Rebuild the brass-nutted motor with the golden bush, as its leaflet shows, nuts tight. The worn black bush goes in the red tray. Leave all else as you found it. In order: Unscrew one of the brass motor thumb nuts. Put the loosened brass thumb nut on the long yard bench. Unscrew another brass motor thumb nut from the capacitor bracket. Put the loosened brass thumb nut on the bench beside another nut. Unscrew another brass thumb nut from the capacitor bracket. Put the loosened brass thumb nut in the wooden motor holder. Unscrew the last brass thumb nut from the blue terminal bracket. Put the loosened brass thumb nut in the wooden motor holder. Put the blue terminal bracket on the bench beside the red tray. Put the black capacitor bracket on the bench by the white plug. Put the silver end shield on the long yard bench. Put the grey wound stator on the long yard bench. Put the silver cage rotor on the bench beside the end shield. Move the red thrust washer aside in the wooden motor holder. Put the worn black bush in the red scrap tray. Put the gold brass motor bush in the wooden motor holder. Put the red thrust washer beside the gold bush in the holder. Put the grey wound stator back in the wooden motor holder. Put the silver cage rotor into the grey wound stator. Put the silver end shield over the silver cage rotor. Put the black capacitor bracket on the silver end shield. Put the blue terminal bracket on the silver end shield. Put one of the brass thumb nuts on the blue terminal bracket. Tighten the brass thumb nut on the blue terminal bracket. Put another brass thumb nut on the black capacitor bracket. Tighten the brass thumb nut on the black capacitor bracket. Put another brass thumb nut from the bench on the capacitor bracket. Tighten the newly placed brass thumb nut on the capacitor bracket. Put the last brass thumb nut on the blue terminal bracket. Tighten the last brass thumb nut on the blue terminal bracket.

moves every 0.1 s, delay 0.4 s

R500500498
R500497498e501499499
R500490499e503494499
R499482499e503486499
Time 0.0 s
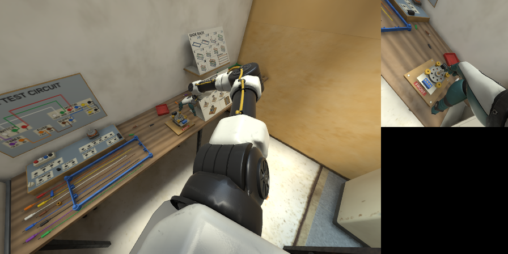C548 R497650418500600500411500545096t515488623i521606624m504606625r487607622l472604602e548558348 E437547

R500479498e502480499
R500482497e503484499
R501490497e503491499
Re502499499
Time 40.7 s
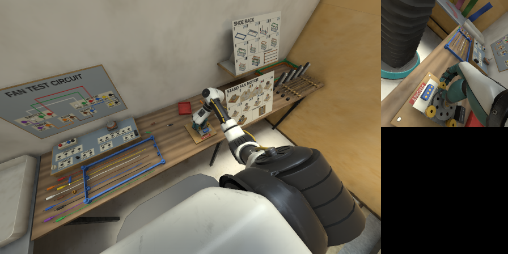C555 R516669362500600500416500446016t515532624i524563625m506562625r490543556l478542551e555622303 E471555

R498501498501557500500
R497502499501556500500
R498502500501555500500t500499500
R498502499501551500500i499500500m500501500r500500501
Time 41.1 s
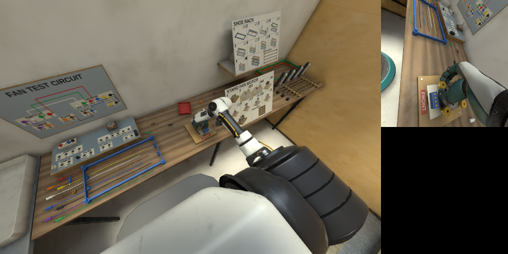C555 R517668362501600499402501519021t515530623i524566625m506566625r490543556l478542551e571624290 E471555

R498501499501534500500t500498501i500501500r500498503l500500503
R499502499501516499500r500498506l500499504
Rr500499504l501498506
Rt501499500
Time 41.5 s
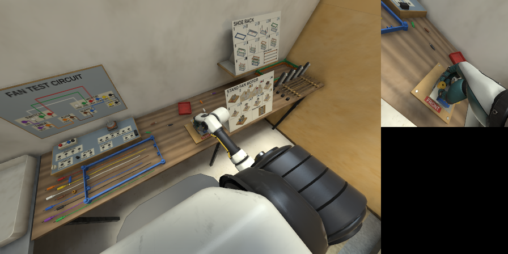C555 R516669362500600499441500581021t514530623i524566625m506565625r490543556l478542551e567631274 E471555

Rr500500502l500500502
R498500499l500500502
Rt500504500i500495500m500496500r500499504l501499502
R499500500500499500500l501499502
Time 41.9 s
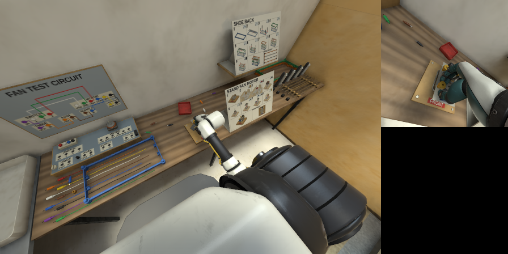C555 R517669362500600500461500592023t514528624i524566625m506566625r490541561l478540556e559635268 E471555

R500501500500495500500t500501500i499500500m501500500
R500501500500478500500t501510497i499496498m500496498r500501500l500500499
R500501499500460500500t502521492i498490496m500491495r500500497l501500497
R500501500500449500500t503530486i498484494m499485493r500500497
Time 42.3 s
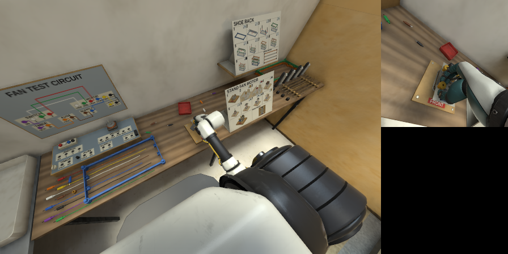C555 R516669362500600500460500592020t515529624i524565625m506564625r490540564l479539559e558635268 E471555

R500500500500445500500t504535481i497481492m499482491r500500497l501501497
R499500500499444501500t504536480i497479492m499481491r500500497l501500497
R499499501499443501500
R499499500499442501500t503534482i497480492m500483492r500500497l500500498
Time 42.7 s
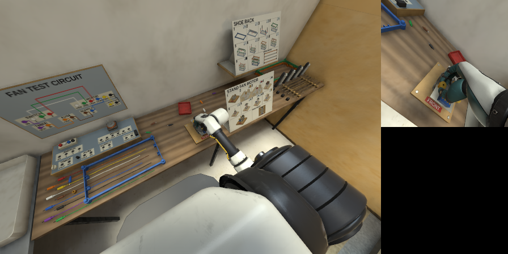C555 R516669362501600500430500572013t516535623i523563625m506562624r490540564l479539558e566632273 E471555

R499500500500440501500t502529486i497483494m501486494l500500498
R498499500500441501500t501523490i497487495m501489495r500501497
R498499499499460501500t500517494i498490497m501492497l500501498
Rt500513496i498492498m501494498
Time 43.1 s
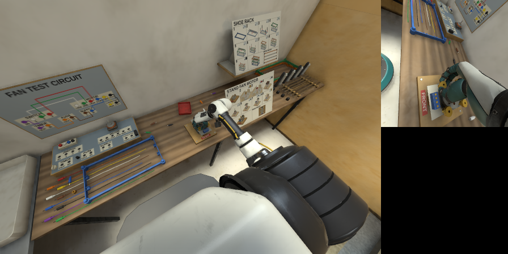C555 R517669362501600500400501503010t516536622i524562625m504560624r490540560l480539554e571624289 E471555

Rt499510496i499494498m501496498r499501499
Rt499508498i499496499m501497499l500501499
Rt499506498i499497499m500498499r499501499
Rt500504499i500499499m500499499
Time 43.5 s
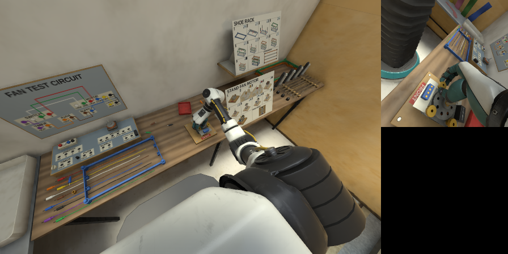C555 R516669362499600500419499442012t516534623i524562625m505561624r491541557l479540552e556622303 E471555

R500499499501501499500t501501500i500499500m500499500r501500500l500499501
R500499499501515499500t501499500i500502500m500502500r501499501
R500499499501538499500t501497500i500503500m500503500
R501499499500554500500
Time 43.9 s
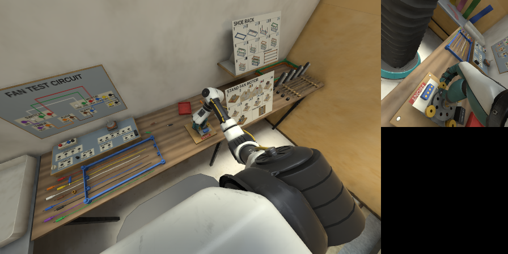C555 R516669362499600499419499441014t514533624i524562625m506561625r490541556l478541551e554621304 E471555

R500499498500558501500
R499500498501558501500
R498501498501557500500
R498501499501556500500
